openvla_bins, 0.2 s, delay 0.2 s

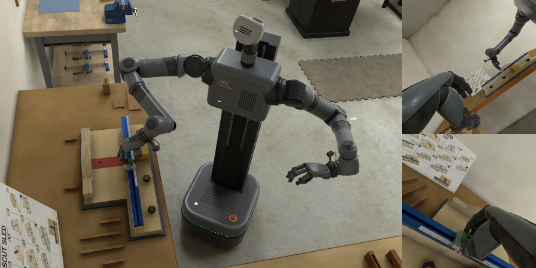R -297 112 1675, -11 69 71, -99 0 -16, 22, tips 17 26 124, 25 65 125, 6 66 125, -14 43 56. L 377 184 1596, -71 58 40, 67 37 65, 49, tips 17 -14 123, 27 -79 124, 6 -79 124, -13 -40 67. Base. Camera 1454, 8 -69 -72

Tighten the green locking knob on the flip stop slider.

128 127 129 135 72 71 95 128 124 128 129 132 128 128 133 128 128 127 131 128 128 128 128 128 128 129 128 128 128 128 128 128 128 128 128 128 128 128 128 128 128
